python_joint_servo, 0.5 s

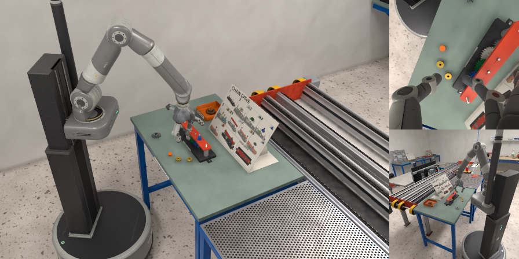R joints 5 26 14 120 -21 40 -52, 512 58 136, 0 0 -100, 52 85 0, 46, tips 0 -40 176, 30 124 157, 0 29 178, -30 124 157. Torso joints 798. Base. Camera 704 -1501 1352, -7 80 -60, 100 9 0
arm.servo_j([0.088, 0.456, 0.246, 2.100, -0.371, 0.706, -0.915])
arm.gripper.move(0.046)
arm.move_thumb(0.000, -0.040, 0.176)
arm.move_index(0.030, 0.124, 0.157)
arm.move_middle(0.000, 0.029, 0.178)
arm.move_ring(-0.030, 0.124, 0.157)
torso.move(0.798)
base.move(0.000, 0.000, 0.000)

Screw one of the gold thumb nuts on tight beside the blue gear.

arm.servo_j([0.315, 0.487, 0.445, 2.151, -0.551, 0.670, -1.738])
arm.gripper.move(0.028)
arm.move_thumb(0.000, -0.028, 0.175)
arm.move_index(0.030, 0.122, 0.159)
arm.move_middle(0.000, 0.019, 0.176)
arm.move_ring(-0.030, 0.121, 0.160)
